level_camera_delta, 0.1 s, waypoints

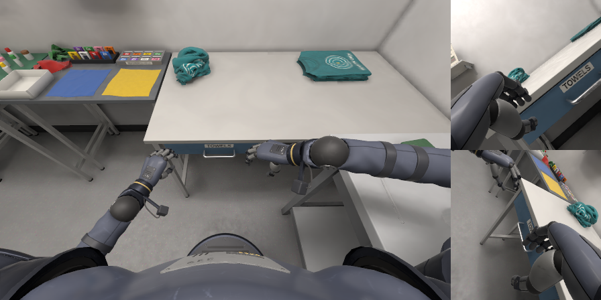R 112 485 257, -11 99 7, -83 -13 55, 57, tips 14 11 124, 21 83 126, 4 83 125, -13 83 122, -28 85 110. L -198 548 316, 23 72 65, -24 70 -68, 29, tips 15 -25 124, 21 -68 126, 4 -69 125, -12 -70 121, -27 -71 109. Base. Head 0 56. Camera 1375, 0 83 56, 100 0 0

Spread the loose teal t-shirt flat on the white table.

R504497501501490501501t500500500i500500500m500500500r500500500l500500500 L498486501493498502504t500503500i500497500m500497500r500497500l500497500 E500498
